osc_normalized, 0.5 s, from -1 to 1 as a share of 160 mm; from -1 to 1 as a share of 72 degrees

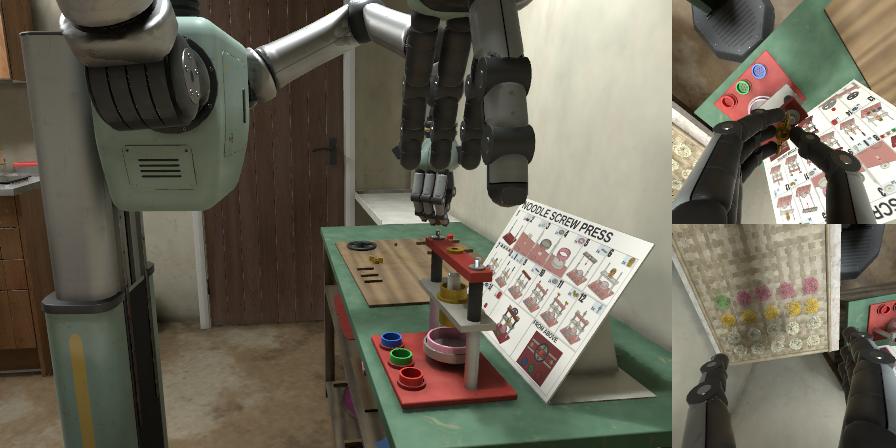R 376 -546 440, 0 0 -100, 0 100 0, 126, tips 0 -75 145, 23 74 147, 0 74 147, -23 74 147. L 495 73 273, 0 1 -100, 63 78 1, 13, tips 0 15 144, 23 -8 145, 0 -16 147, -23 -13 146. Base. Camera 291 -858 469, 1 97 -22, 100 -1 -1

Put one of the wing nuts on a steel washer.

[0.000, 0.000, 0.000, 0.000, 0.000, 0.000, -1.00, 0.000, 0.000, 0.000, 0.000, 0.000, 0.000, 0.000, 0.000, 0.000, 0.000, 0.000, 0.000, 0.011, 0.048, -0.087, 0.013, -0.007, 0.000, 1.00, 0.000, 0.001, 0.012, 0.000, 0.011, 0.000, 0.000, 0.002, -0.006, 0.000, 0.000, 0.000, 0.000, 0.000, 0.000]
